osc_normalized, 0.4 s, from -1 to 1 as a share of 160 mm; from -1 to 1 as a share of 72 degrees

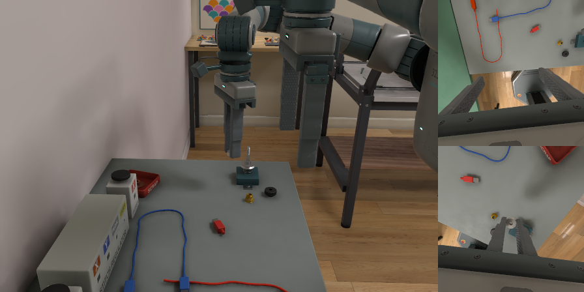R 571 -54 110, 0 0 -100, 31 -95 0, 22. L 495 224 253, 0 0 -100, 0 -100 0, 128. Camera 631 774 483, -3 -91 -40, -100 3 1

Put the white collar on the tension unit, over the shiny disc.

[-0.199, -0.272, -0.012, 0.000, 0.000, 0.000, 0.73, -0.002, -0.004, 0.002, 0.000, 0.000, 0.000, -1.00]
